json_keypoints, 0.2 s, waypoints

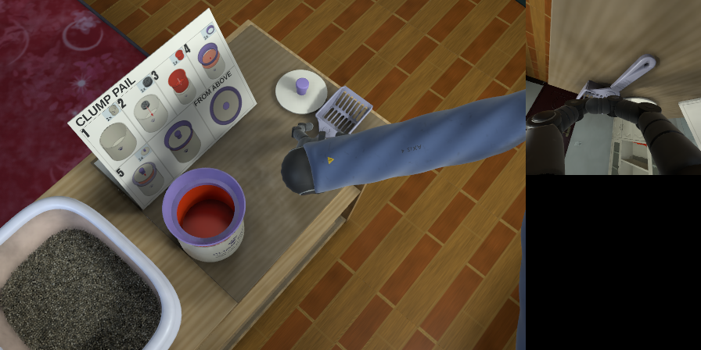R 791 -525 80, 44 -59 -68, 77 64 -7, 26, tips 0 -42 176, 15 -25 143, -15 38 178. Base. Camera 444 -28 1173, 30 -26 -92, -65 -76 0
{"arm": {"points": [738.3, -453.8, 161.6, 773.1, -539.4, 81.7, 808.0, -510.3, 78.7], "thumb": [0.0, -41.5, 176.2], "index": [15.2, -25.3, 143.0], "middle": [-15.2, 38.4, 178.3]}, "base": [0.0, 0.0, 0.000]}

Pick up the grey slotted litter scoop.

{"arm": {"points": [738.4, -453.3, 140.3, 775.4, -537.1, 60.2, 806.6, -510.8, 57.5], "thumb": [0.0, -37.0, 174.3], "index": [15.2, -26.3, 138.1], "middle": [-15.2, 38.3, 178.3]}}
